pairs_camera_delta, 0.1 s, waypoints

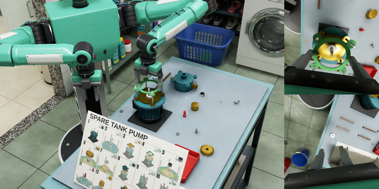R -209 12 1403, 4 79 61, 100 -2 -3, 42. L 31 -44 1546, 4 78 62, 85 30 -44, 103. Base. Camera 1123, -4 -79 -61

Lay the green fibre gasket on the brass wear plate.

R: position x=+0 y=+0 z=+0 rotation rx=+0.1 ry=+0.5 rz=+0.3 | L: position x=+1 y=+12 z=+9 rotation rx=-0.1 ry=-0.4 rz=-0.3 grip=-9 | base forward=+0 left=+0 turn_left=+0.0
